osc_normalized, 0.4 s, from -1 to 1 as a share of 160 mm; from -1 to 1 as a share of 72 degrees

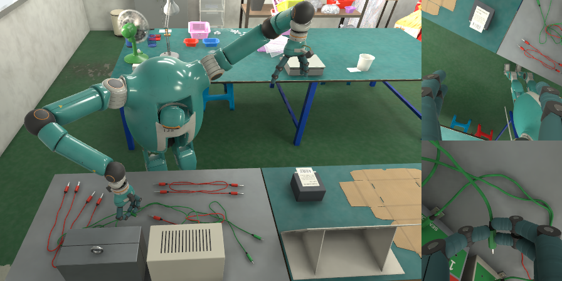R 417 -316 75, 8 6 -99, -59 80 0, 2, tips 0 -10 129, 12 8 130, -12 10 131. L 397 382 521, 0 0 -100, 0 -100 0, 126, tips 0 75 145, 12 -74 147, -12 -74 147. Base. Camera 1158 -351 1052, -67 35 -65, 45 89 2

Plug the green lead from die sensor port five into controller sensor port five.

[0.439, 0.457, -0.003, 0.002, 0.014, -0.577, 1.00, 0.000, 0.000, -0.006, 0.000, 0.000, 0.000, 0.000, -0.007, -0.001, 0.000, 0.000, 0.000, 0.000, 0.000, 0.000, -1.00, 0.000, 0.000, 0.000, 0.000, 0.000, 0.000, 0.000, 0.000, 0.000, 0.000, 0.000, 0.000]
